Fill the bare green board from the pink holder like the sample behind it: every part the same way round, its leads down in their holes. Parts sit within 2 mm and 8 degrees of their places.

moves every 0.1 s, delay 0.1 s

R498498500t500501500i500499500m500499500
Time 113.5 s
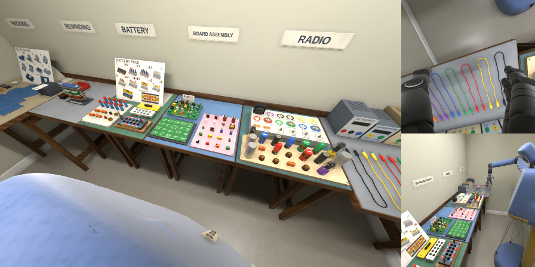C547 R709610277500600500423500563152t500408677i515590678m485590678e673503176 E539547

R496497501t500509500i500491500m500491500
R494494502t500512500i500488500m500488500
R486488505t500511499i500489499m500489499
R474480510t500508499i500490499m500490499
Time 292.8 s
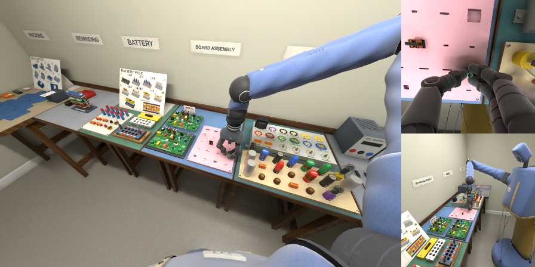C544 R534641363500600500594500465000t500488677i515509679m485510679e629507349 E493543

R494489500500506500500
R488484502500516500500t500502500i500498500m500498500e492492501
R482484504500527499500e486490505
R475487505500536500500e480493509
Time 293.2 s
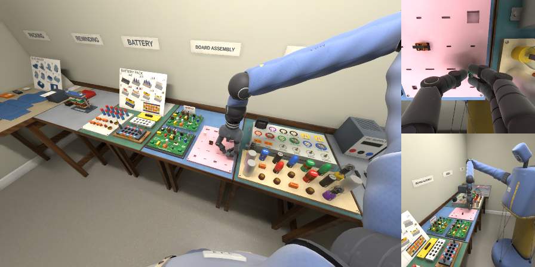C544 R530636364500600500587500450000t500488676i515509678m485510678e625504350 E493543

R471492506500541500500i500498499
R470496507500543500500
R470499507500544500500e476504515
R470499507500544500500
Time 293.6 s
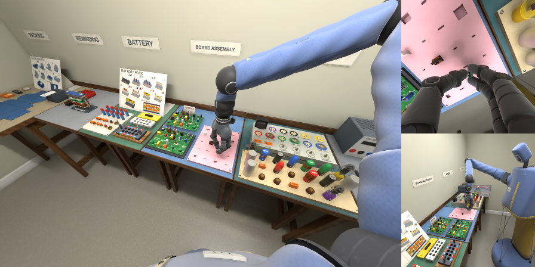C544 R518633367500600500541500409000t500488677i515508678m485510678e614503357 E493543

R469498506500544500500
R470499506501544500500e477508514
R470499507501545500500e477506513
R470500507500545501500e477508512
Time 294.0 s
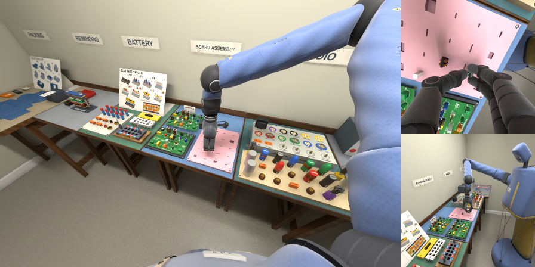C544 R505633370500600500475500403000t500488677i515508678m485510678e602505363 E493543

R469500506500545501500e477510512
R469499507501546500500e475511512
R469499507501546500500e475510511
R468499507500546500500e476511511
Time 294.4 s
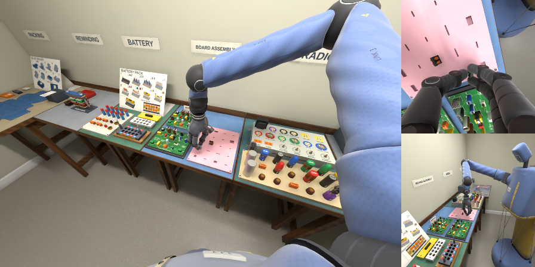C544 R492633374500600500419500441000t500488677i515508678m485510678e590508368 E493543

R468499507500547500500e475513511
R471500506501544500500e476510509
R473501505501539501500e474494503
R479503504501531501500e479494502
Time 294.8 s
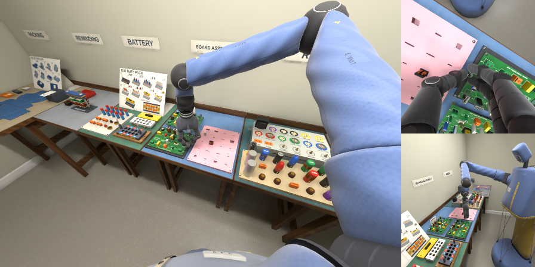C544 R479634377500600500400500506000t500488677i515508678m485510678e578510371 E493543

R486505503501522500500e487503503
R491506501500513501500e494510504
R496505500500506501500
R498503500
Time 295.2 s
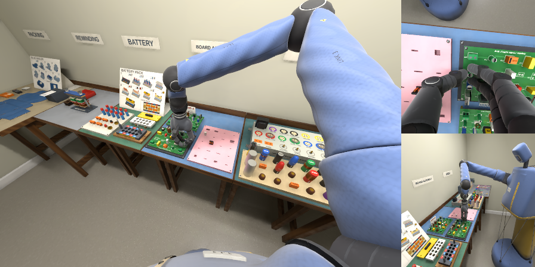C544 R474637379500600500406500534000t500488677i515508678m485510678e574511373 E493543

R499502499
hold
hold
hold
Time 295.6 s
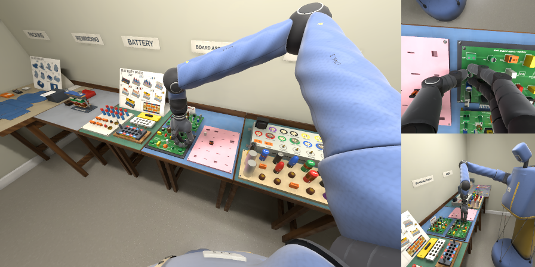C544 R474638379500600500406499535000t500488677i515508678m485510678e574512373 E493543

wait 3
R499500499501502500500
R500501499501504500500
R500503499
R499505499
